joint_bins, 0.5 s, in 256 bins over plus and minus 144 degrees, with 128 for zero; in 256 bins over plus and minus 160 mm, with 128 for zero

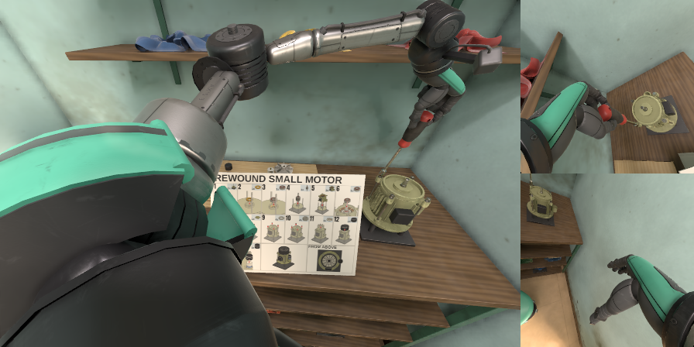R joints 113 105 -59 127 -72 100 -161, 258 -376 481, 0 0 -100, 99 14 0, 96, tips 15 -12 123, 21 106 124, 4 106 125, -13 107 122, -28 104 102. L joints 114 44 -102 79 89 -61 11, 618 220 390, 10 14 -99, -92 39 -4, 14, tips 15 -26 124, 16 -66 125, 7 -45 63, -10 -43 56, -22 -42 51. Torso joints 414. Base. Head 57 39. Camera 49 72 585, 42 65 -63, 84 -55 -1

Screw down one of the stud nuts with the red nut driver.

128 128 128 128 128 128 128 255 128 128 128 128 128 128 128 128 128 128 128 128 128 128 128 122 120 136 106 147 114 82 0 128 128 128 128 128 128 128 128 128 128 128 128 128 128 128 128 128 128 128 128 128
